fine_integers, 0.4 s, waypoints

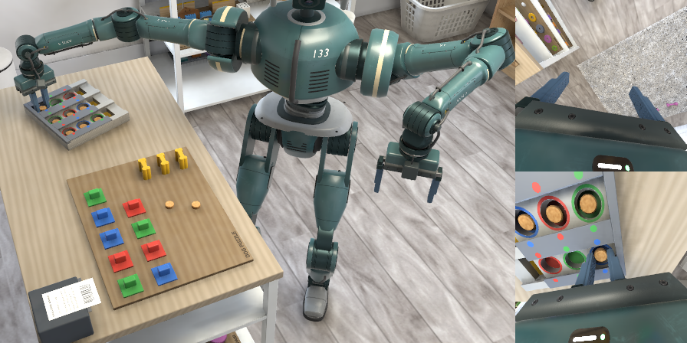R 155 -795 890, 0 -1 -100, 86 -52 0, 23. L 441 327 1086, 0 0 -100, 0 100 0, 110. Base. Camera 1539 248 2092, -72 -18 -67, -26 97 2
15453,-79458,88964,27323,15451,-93,2268,44127,32653,108613,2,31416,2,11000,0,0,0

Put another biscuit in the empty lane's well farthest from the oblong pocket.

15485,-79545,88905,27356,15472,36,3766,44119,32660,108613,1,31415,0,11000,-5,3,1
